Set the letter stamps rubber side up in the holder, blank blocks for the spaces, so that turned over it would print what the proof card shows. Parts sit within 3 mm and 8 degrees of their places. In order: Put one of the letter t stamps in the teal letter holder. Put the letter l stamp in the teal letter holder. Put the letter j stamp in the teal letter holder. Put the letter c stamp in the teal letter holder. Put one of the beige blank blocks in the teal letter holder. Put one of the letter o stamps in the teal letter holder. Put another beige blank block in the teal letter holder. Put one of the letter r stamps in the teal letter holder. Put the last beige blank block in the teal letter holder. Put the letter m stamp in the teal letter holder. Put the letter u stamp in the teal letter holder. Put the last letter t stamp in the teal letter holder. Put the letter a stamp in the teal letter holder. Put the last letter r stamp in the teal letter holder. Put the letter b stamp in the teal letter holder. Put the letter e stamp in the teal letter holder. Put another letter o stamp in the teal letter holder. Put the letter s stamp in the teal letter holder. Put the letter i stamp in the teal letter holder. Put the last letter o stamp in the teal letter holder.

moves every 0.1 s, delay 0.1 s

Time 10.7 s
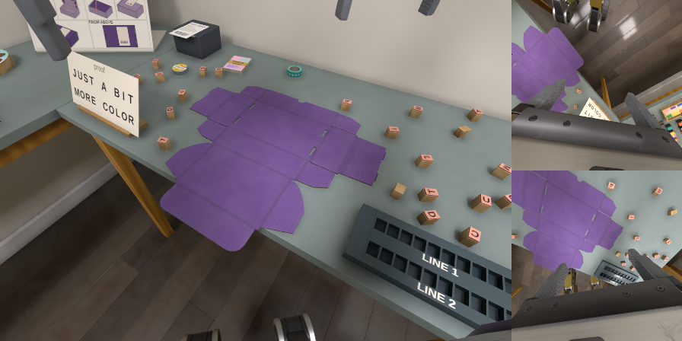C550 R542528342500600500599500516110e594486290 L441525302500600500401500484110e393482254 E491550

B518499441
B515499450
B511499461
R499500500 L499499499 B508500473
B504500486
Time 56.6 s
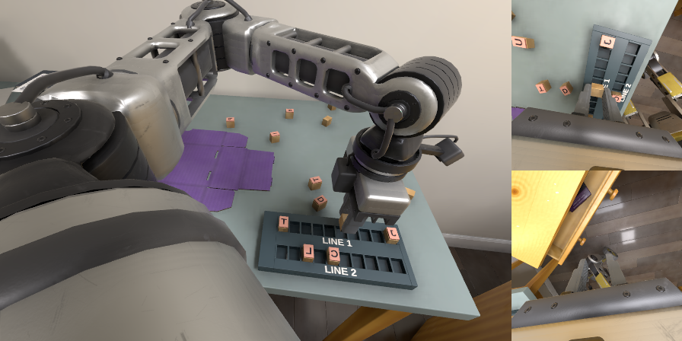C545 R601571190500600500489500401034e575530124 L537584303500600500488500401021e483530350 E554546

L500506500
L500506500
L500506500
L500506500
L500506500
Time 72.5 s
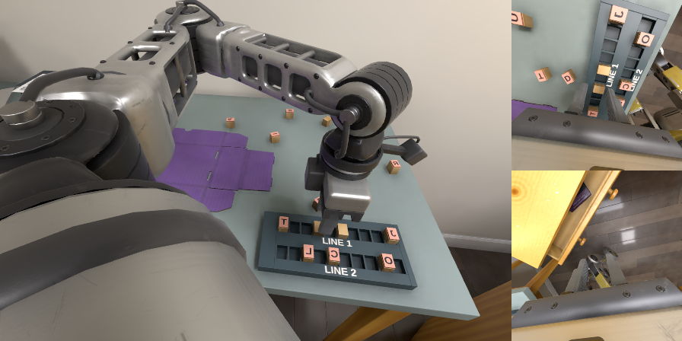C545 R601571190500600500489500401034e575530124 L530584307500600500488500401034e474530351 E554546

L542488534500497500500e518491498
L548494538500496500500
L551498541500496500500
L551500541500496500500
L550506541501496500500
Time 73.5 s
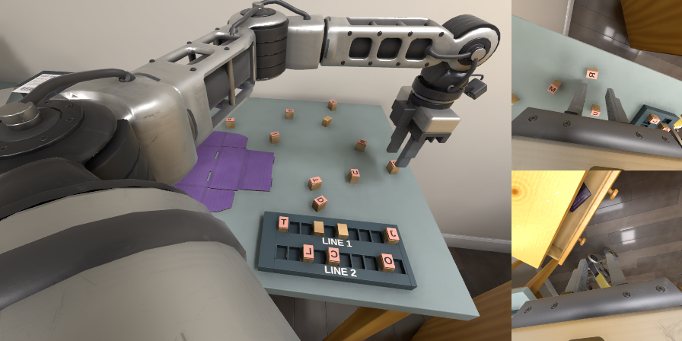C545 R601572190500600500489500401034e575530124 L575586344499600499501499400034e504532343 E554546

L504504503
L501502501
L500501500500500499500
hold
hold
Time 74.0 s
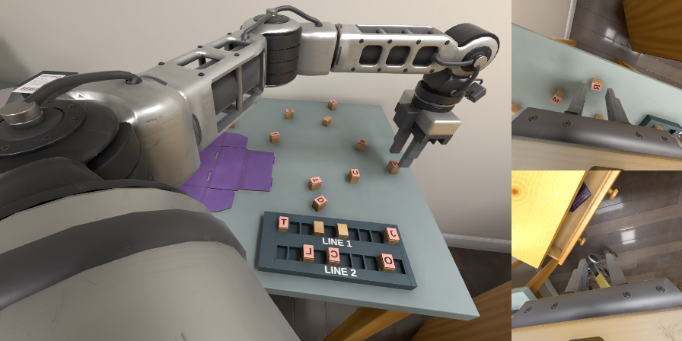C545 R601572190500600500489500401034e575530124 L577587345500600500501500400034e505532343 E554546

L500506500500498500500
L501512501500496500500
L501515501500496500500
L500513500
L500508499
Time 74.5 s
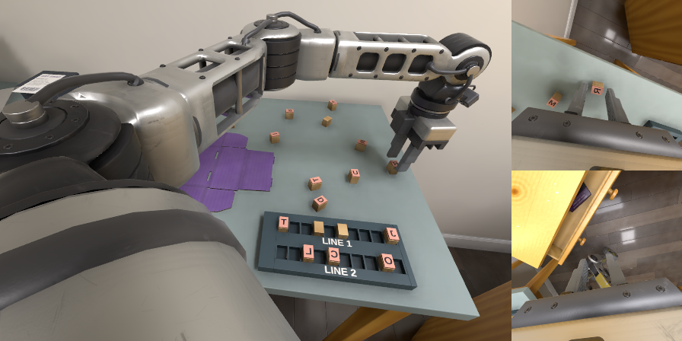C545 R601572190500600500489500401034e575530124 L577592345500600500506500400034e505535343 E554546

L500504500500500500466
hold
hold
hold
L500499500
L500491500
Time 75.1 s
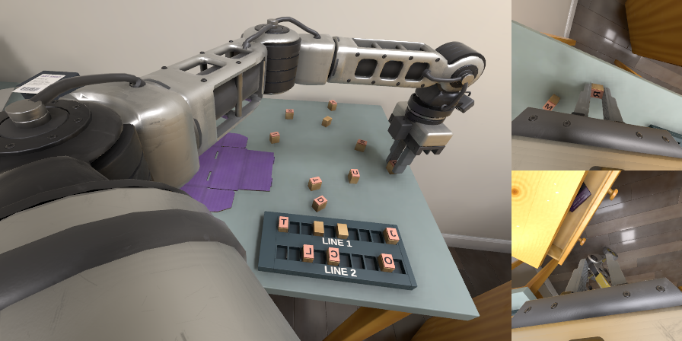C545 R601572190500600500489500401034e575530124 L577593345500600500506500400021e505535343 E554546

L500483500
L499479499
L498481497
L494482490500501500500
L489482481500502501500
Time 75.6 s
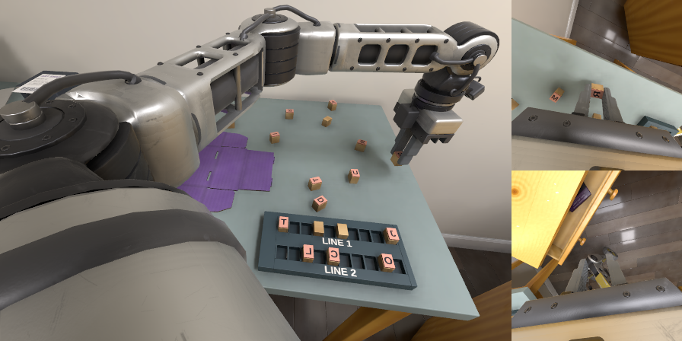C545 R601572190500600500489500401034e575530124 L576586344500600500506500400021e504532343 E554546

L483481469500503501500
L476483459500504500500
L472488452500505500500e483492507
L469493448499505501500e487493505
L469498445499505501500
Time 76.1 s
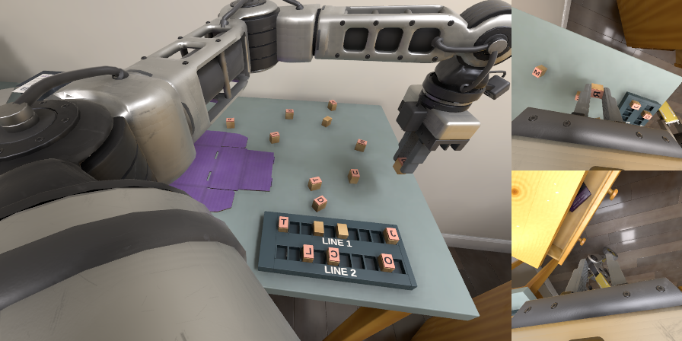C545 R601572190500600500489500401034e575530124 L567577327501600501500501400021e497528346 E554546

L469501446499505501500
L470506447499504500500
L471510450499504500500
L476514459500504501500
L482515469500503501500
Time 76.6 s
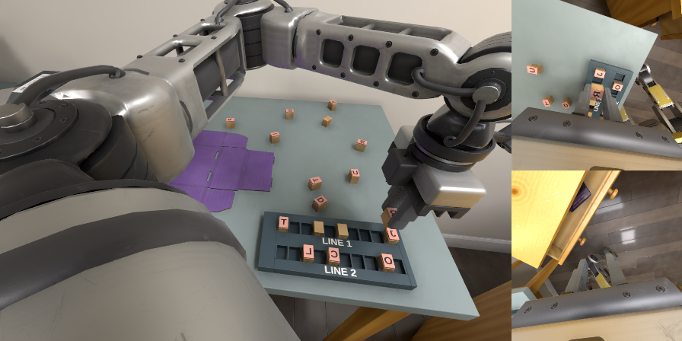C545 R601572190500600500489500401034e575530124 L551579299501600500491500400021e496528347 E554546

L490512481
L495507490
hold
L500501499
hold
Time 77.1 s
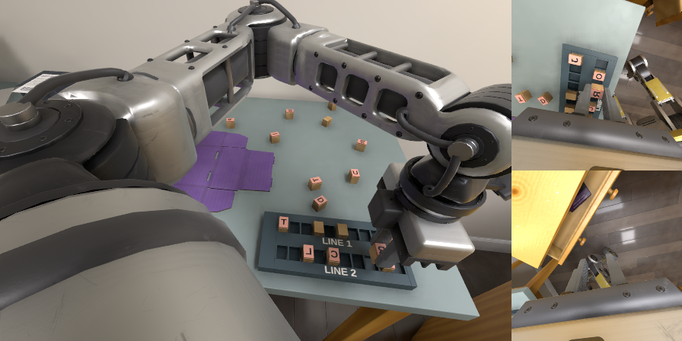C545 R601572190500600500489500401034e575530124 L545584290500600500489500401021e500530345 E554546

hold
L500502500500501500500
L501504501
L501505501
L500505500
L500505500
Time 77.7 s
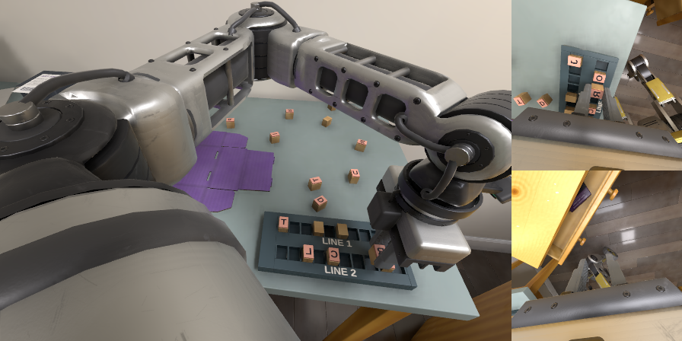C545 R601572190500600500489500401034e575530124 L546585290500600500488500401021e500531345 E554546

L500506500
L500506500
L500506500
L500506500
L500506500
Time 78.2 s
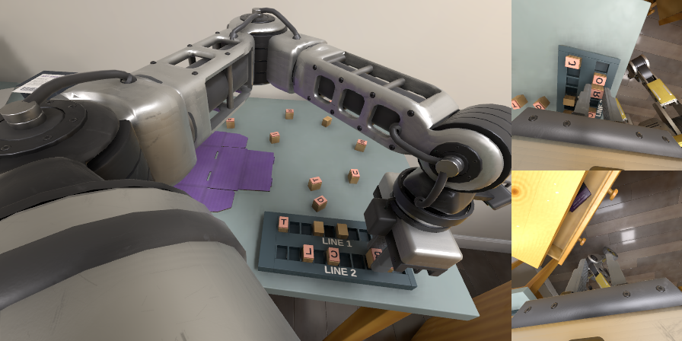C545 R601572190500600500489500401034e575530124 L546589290500600500488500401021e500533345 E554546

L500505500
L500505500
L500505500
hold
L500501500
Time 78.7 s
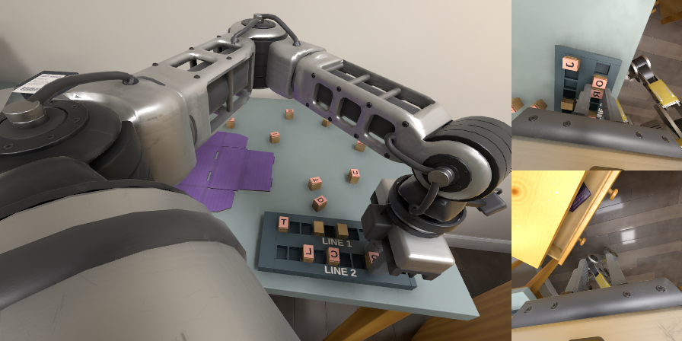C545 R601572190500600500489500401034e575530124 L546591290500600500488500401021e500534345 E554546

hold
hold
L500500500500501500513
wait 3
L500499500
L500495500
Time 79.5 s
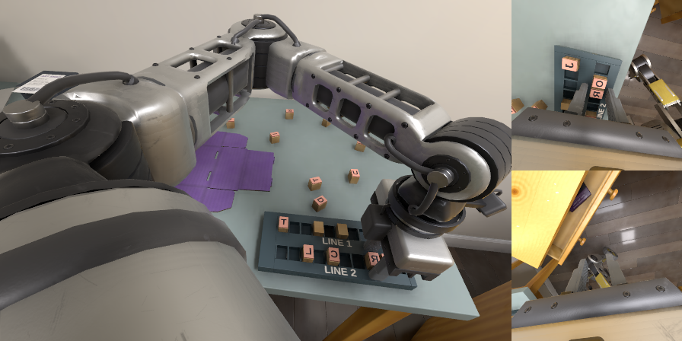C545 R601572190500600500489500401034e575530124 L546591290500600500487500401034e500534345 E554546

L500490501
L500486504
L501484509500501500500
L501481521500504500500
L502479534500507500500
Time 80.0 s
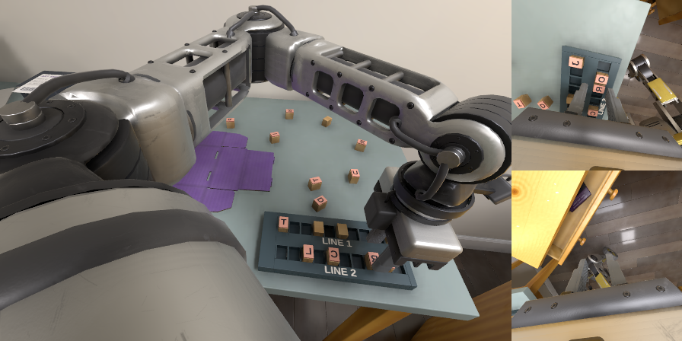C545 R601572190500600500489500401034e575530124 L546585293500600500485500401034e496530347 E554546

L502480548500509500500
L502483557500511500500e466491509
L502490563500512500500
L503496564500512500500
L503499565500513500500
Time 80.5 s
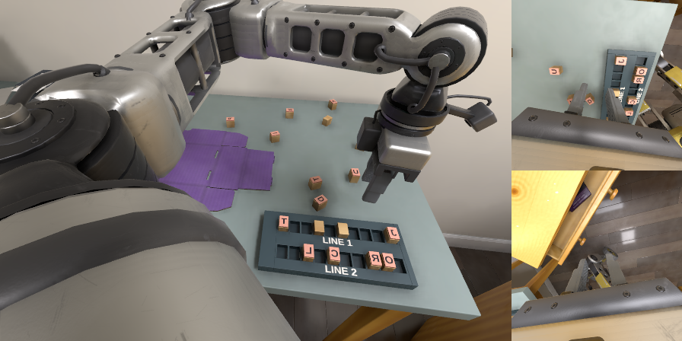C545 R601571190500600500489500401034e575530125 L547576321500600500468500405034e480527351 E554546

L503500565500513500500
L503500565501513500500
L503501565501513500500
L503503565501513500500
L503507564501513500500e510499499
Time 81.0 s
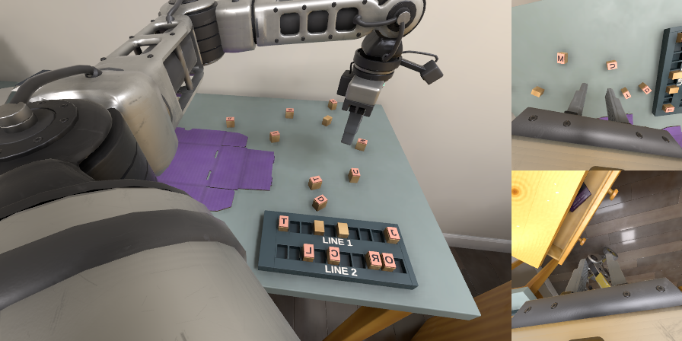C545 R601571190500600500489500401034e575530125 L548576355500600499447499415034e477528351 E554546

L504513562501513500500
L503519558501512500500
L503522548501510500500
L503520536501507499500
L503514521501505499500
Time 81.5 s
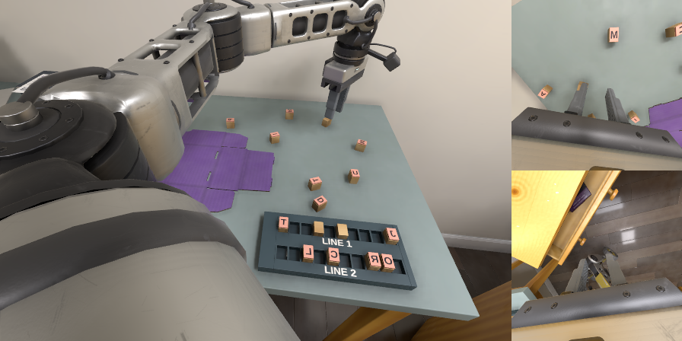C545 R601572190500600500489500401034e575530124 L548584385500600499431499427034e487531349 E554546

L502508510
hold
hold
hold
L500501500
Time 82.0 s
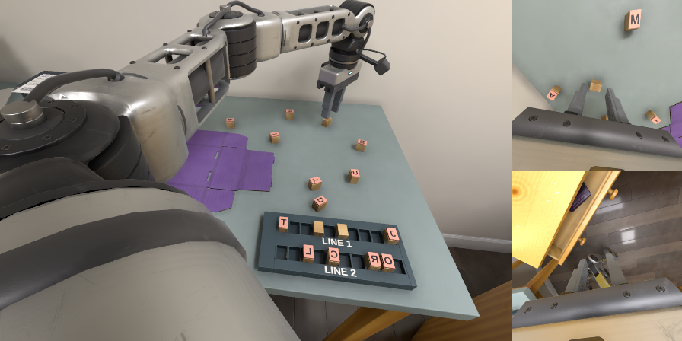C545 R601572190500600500489500401034e575530124 L549587389500600500429500430034e489532349 E554546

L500506502
L500512503500501500500
L500514502
L500512501
L500508500
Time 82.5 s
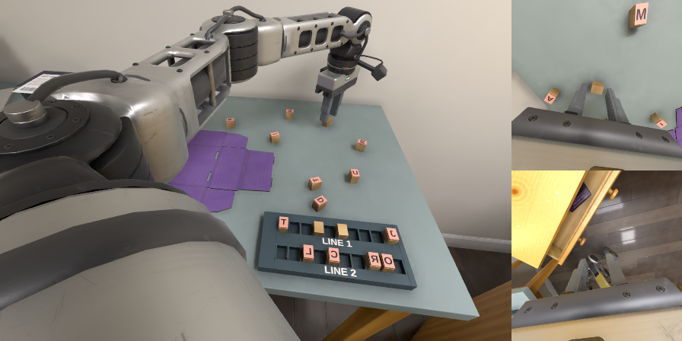C545 R601572190500600500489500401034e575530124 L549592390500600500428500430034e489535349 E554546

L500504500500500500466
hold
hold
hold
L500498500
L500490500
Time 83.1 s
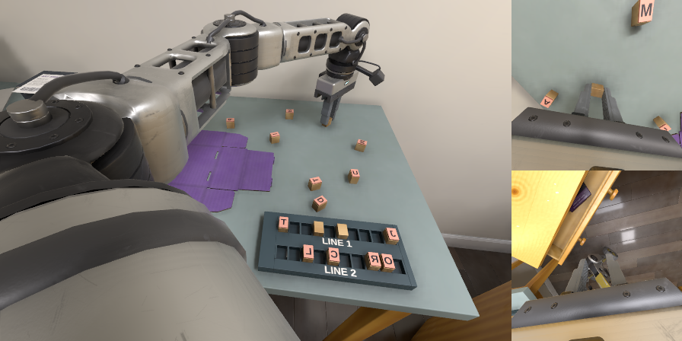C545 R601572190500600500489500401034e575530124 L549593390500600500428500430021e490535349 E554546

L500482499
L500479498
L499480495500499501500
L498480485500497501500
L496478473500495500500
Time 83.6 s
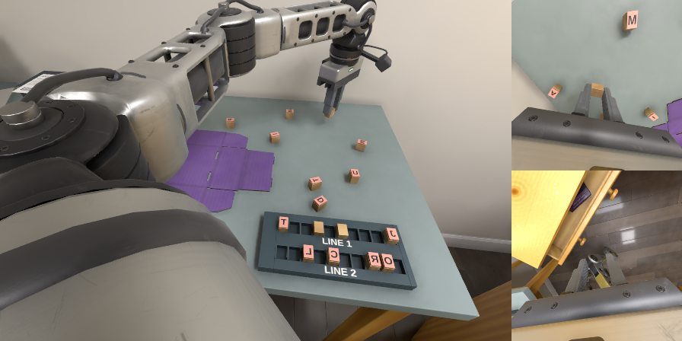C545 R601572190500600500489500401034e575530124 L548583387499600500430500429021e487531349 E554546

L494476458500492500500
L492477446499489500500
L491483438499487500500
L490491434499487500500
L491496433499487500500e486496501
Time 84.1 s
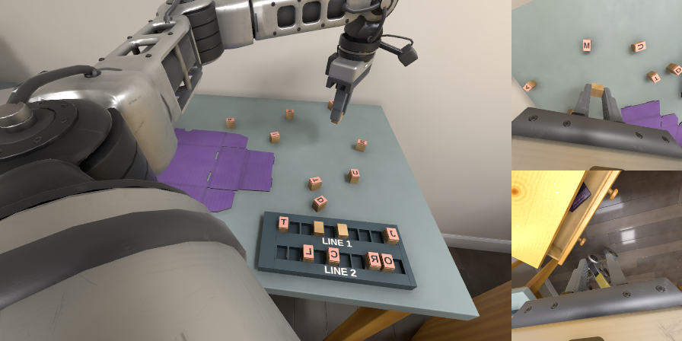C545 R601572190500600500489500401034e575530124 L544574359500600501445501417021e473528351 E554546

Re500501500 L491499433499487501500
L491500433499487501500e499497500
L491501433499487500500
L491501433499486500500
L491504433499486500500
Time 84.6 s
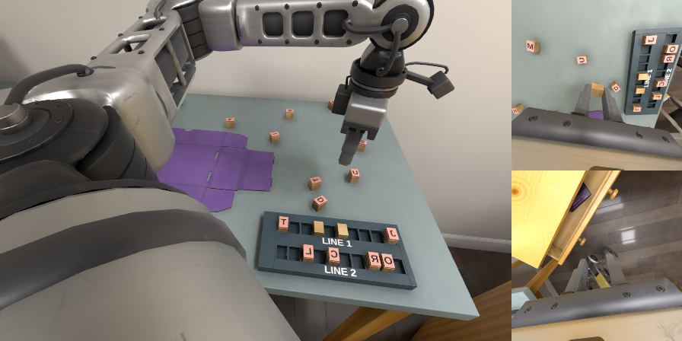C545 R601571190500600500489500401034e575530124 L540573324500600501466501406021e474526351 E554546

L492510434499487500500
L492516438499488500500
L493520447499490500500
L494521459499492500500
L497515474499495500500
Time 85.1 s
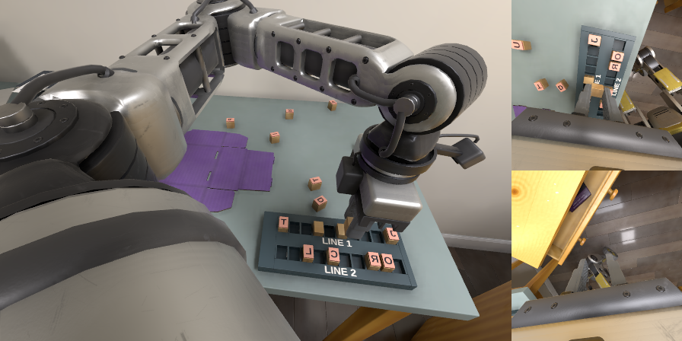C545 R601572190500600500489500401034e575530125 L536581294500600500486500401021e489529349 E554546

L498509487499497500500
L500504495
hold
hold
hold
L500501500
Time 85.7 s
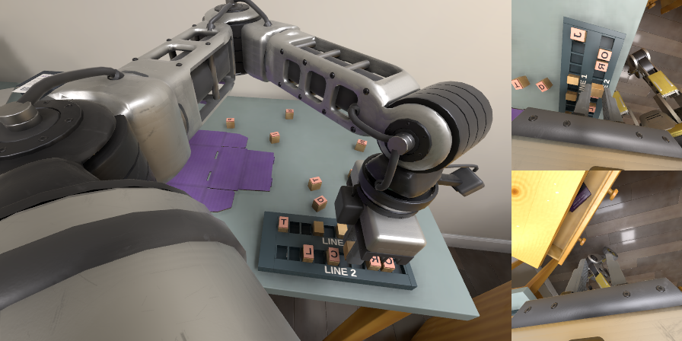C545 R601572190500600500489500401034e575530124 L536584291500600499488500401021e491530348 E554546

L500503500
L500505500
L500506500e501500499
L500506500e500499500
L500506500
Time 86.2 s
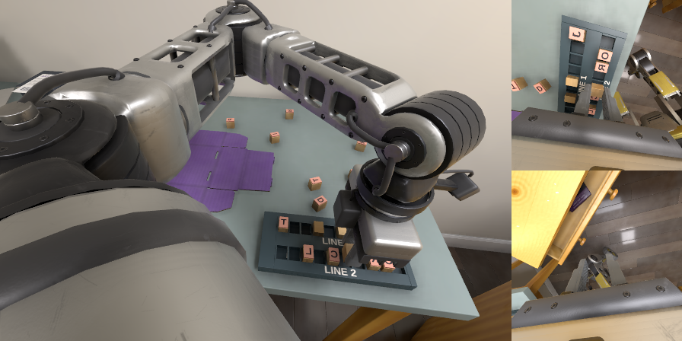C545 R601572190500600500489500401034e575530124 L536586291500600500488500401021e491530348 E554546

L500506500
L500506500
L500506500
L500506500
L500505500
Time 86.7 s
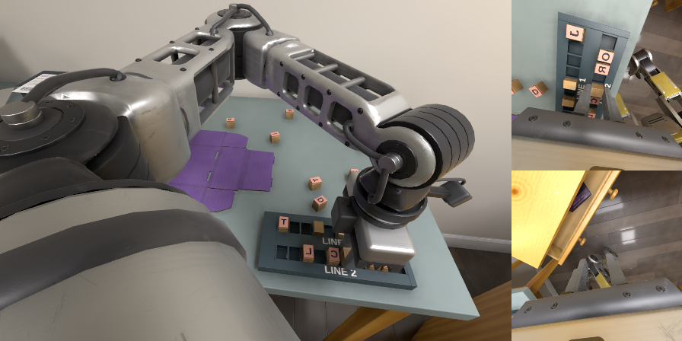C545 R601571190500600500489500401034e575530124 L535589291500600499488500401021e491532348 E554546

L500505501
L500504500
L500502500
L500501500
hold
L500500500
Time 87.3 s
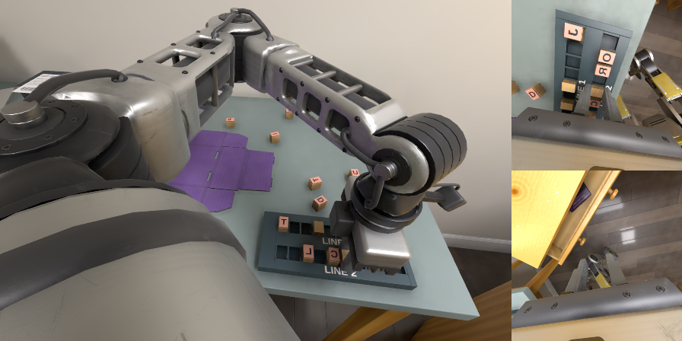C545 R601571190500600500489500401034e575530124 L535591291500600500488500401021e491533348 E554546

L500500500500500501513
hold
hold
hold
L500498500
L500493500
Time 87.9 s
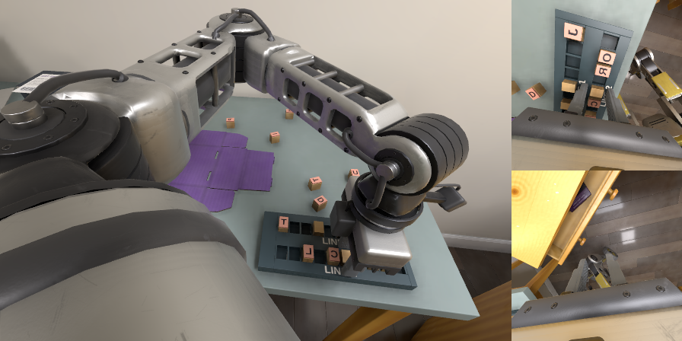C545 R601571190500600500489500401034e575530124 L535591291499600499488499401034e492533348 E554546

L501488502500501499500
L502484505501504499500
L505482513500510500500
L511479525500519500500
L515480538500528500500
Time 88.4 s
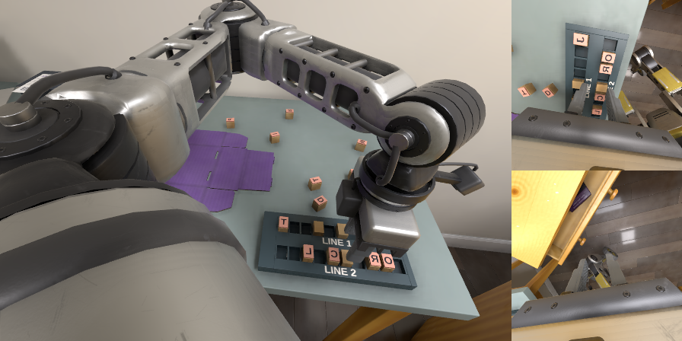C545 R601572190500600500489500401034e575530124 L538582297500600500473500404034e488529349 E554546

L519486548500536500500
L521493554500541501500
L523497557500544500500
L523499557501544500500
L523501558501544499500e500500500
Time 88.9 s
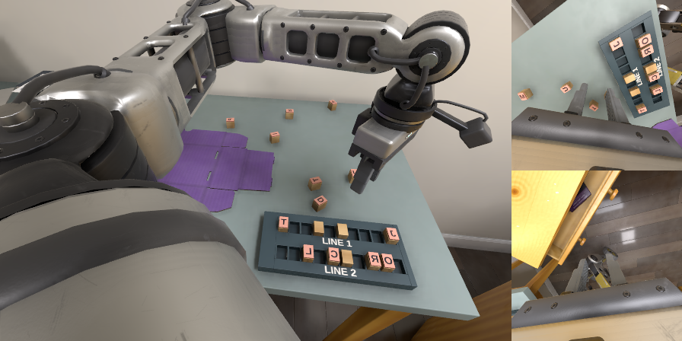C545 R601571190500600500489500401034e575530124 L549578325499600500416499446034e482529351 E554546

L524501557500544499500e506499499
L524504558500545500500e513500497
L524509557501545500500e517503496
L522514552501541499500e520505495
L518520544501534499500
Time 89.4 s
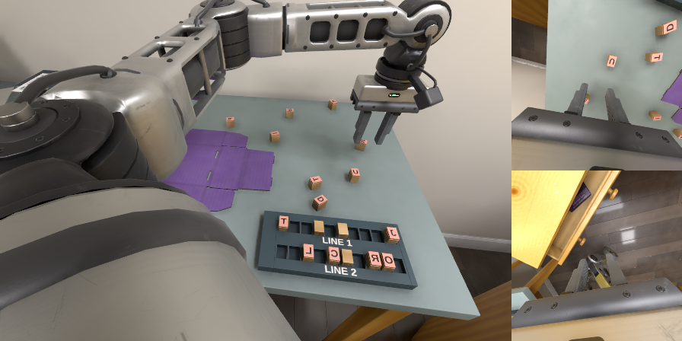C545 R601571190500600500489500401034e575530124 L560581355500600499402500521034e489530349 E554546

L513520531501524500500
L508514516501514500500
L504507506501507499500
hold
hold
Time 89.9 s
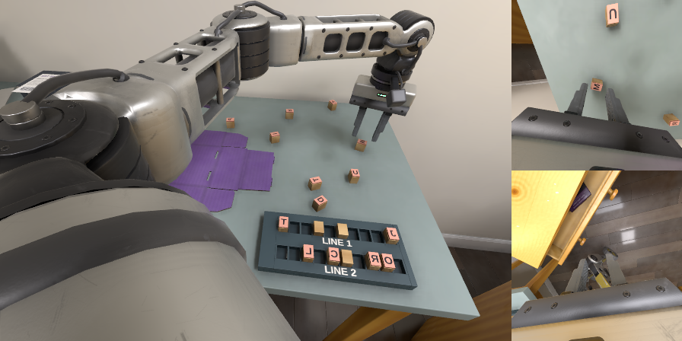C545 R601571190500600500489500401034e575530124 L564587364500600500410500544034e494532348 E554546

hold
L501506500500498500500
L501512499500496500500
L500515499
L500513499
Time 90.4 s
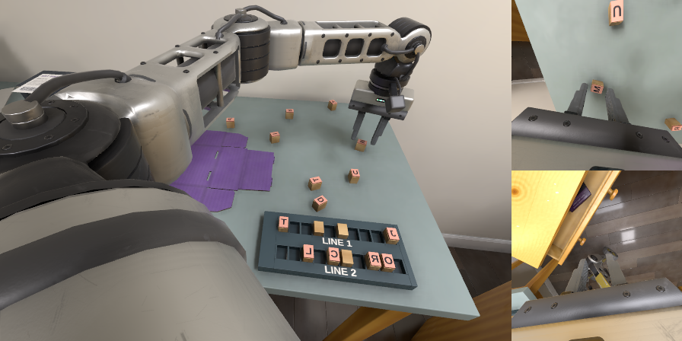C545 R601571190500600500489500401034e575530124 L564590364500600500409500541034e494533347 E554546

L500508500
L500504500500500500466
hold
hold
hold
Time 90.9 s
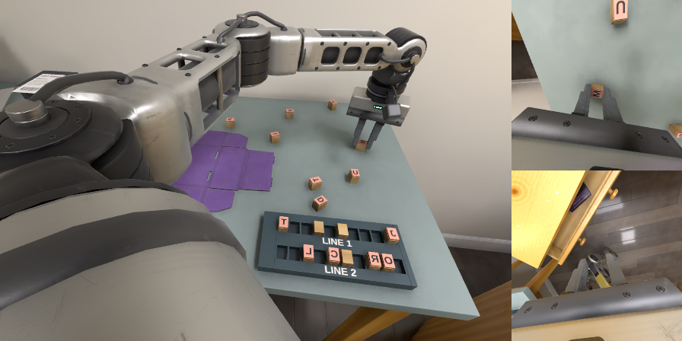C545 R601571190500600500489500401034e575530124 L564593364500600500409500541021e494535347 E554546

L500499500
L500490500
L500481500
L500477498500498500500
L500479494500496500500
L498478484500488501500
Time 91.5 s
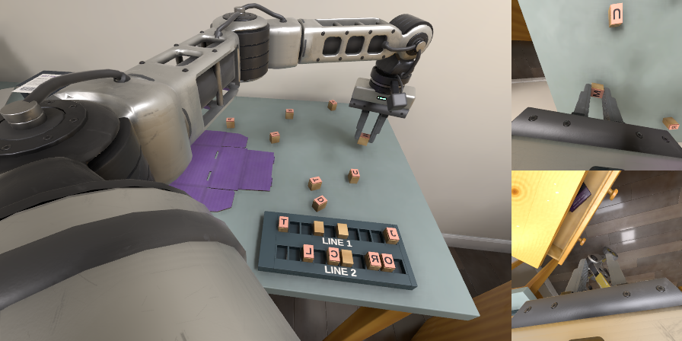C545 R601571190500600500489500401034e575530124 L564587363500600500408500540021e494532348 E554546

L496476471500479501500
L494479456500469500500
L493484445500461500500
L492491440499457500500
L492496439499455500500
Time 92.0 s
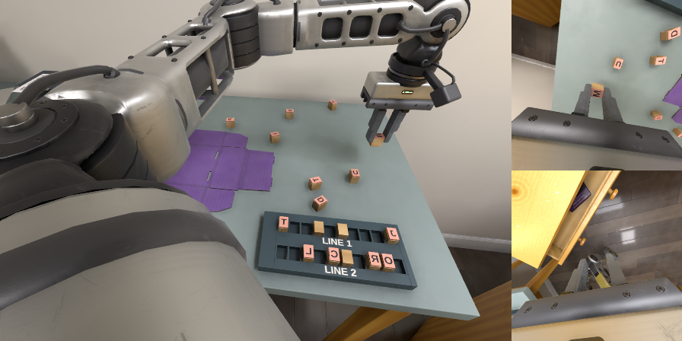C545 R601571190500600500489500401034e575530124 L562576342500600501401500489021e490527349 E554546

L492499438499455500500e506496498
L493500438499455500500e514495495
L493502438500455501500e519495493
L492505437499455501500
L492510441499457500500
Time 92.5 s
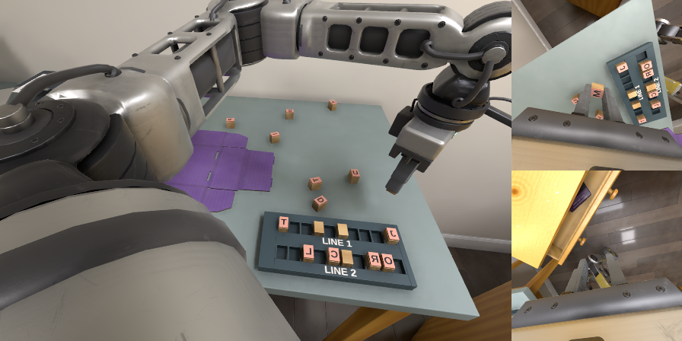C545 R601572190500600500489500401034e575530124 L558576313500600500433500425021e495526347 E554546

L493517450500462500500
L495519463500471500500
L497514477499483500500
L499508489499492500500
L500504497500497500500
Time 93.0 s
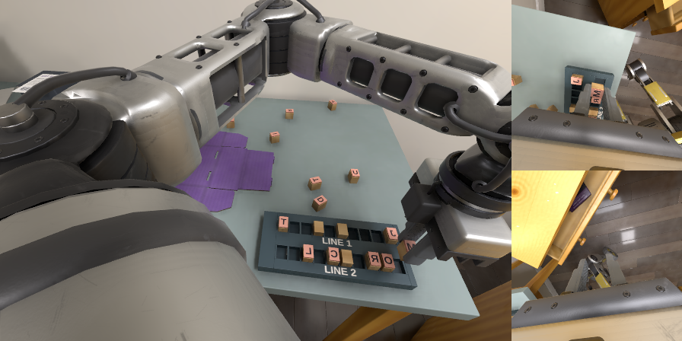C545 R601571190500600500489500401034e575530125 L555583289500600500487500401021e506528342 E554546

hold
hold
hold
L500502500
L500504500500501500500
L500506500
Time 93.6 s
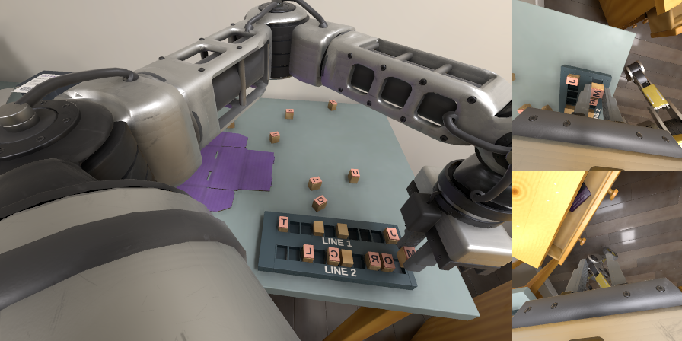C545 R601571190500600500489500401034e575530124 L555584289500600500488500401021e507529342 E554546

L500506500
L500506500
L500506500
L500506500
L500506500
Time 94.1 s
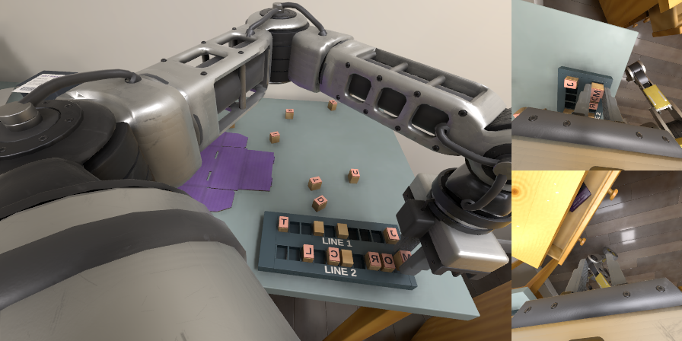C545 R601571190500600500489500401034e575530124 L555588289500600500487500401021e507531342 E554546

L500506501
L500506501
L500505500
L500505500
hold
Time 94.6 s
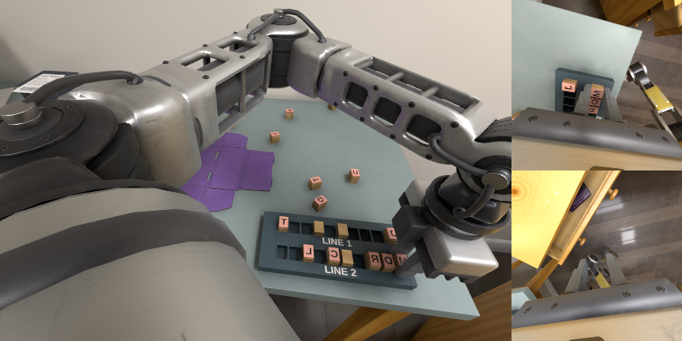C545 R601571190500600500489500401034e575530124 L555591289500600500487500401021e507532342 E554546

hold
L500500500
hold
L500500500500500500513
hold
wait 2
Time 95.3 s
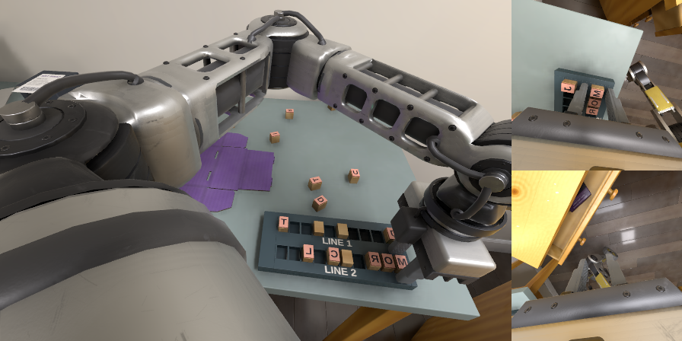C545 R601571190500600500489500401034e575530124 L555591289500600500487500401034e507532342 E554546

hold
L500496500
L500491500
L500486503
L500485508
L499484521500499500500
